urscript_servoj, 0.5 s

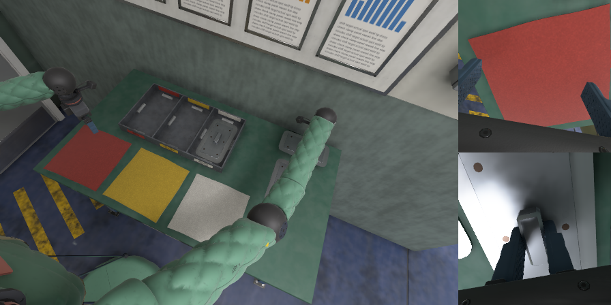R joints 52 26 -19 43 31 -92 -98, 982 -551 841, 0 0 -100, 100 1 0, 22. L joints 29 55 -40 124 61 -102 27, 599 309 943, 0 0 -100, -41 -91 0, 110. Torso joints 795. Base. Camera 267 -377 1735, 50 13 -86, 40 -91 10
servoj([0.9024, 0.4564, -0.3260, 0.7574, 0.5330, -1.6046, -1.7073]) # right
rq_move(205) # right
servoj([0.5027, 0.9605, -0.6934, 2.1668, 1.0625, -1.7755, 0.4697]) # left
rq_move(0) # left
set_torso([0.795])
set_base([0.000, 0.000, 0.0000])

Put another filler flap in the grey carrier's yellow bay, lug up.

servoj([0.8128, 0.4181, -0.2749, 1.0563, 0.5014, -1.7993, -1.3135]) # right
rq_move(255) # right
servoj([0.5027, 0.9600, -0.6939, 2.1654, 1.0621, -1.7751, 0.4689]) # left
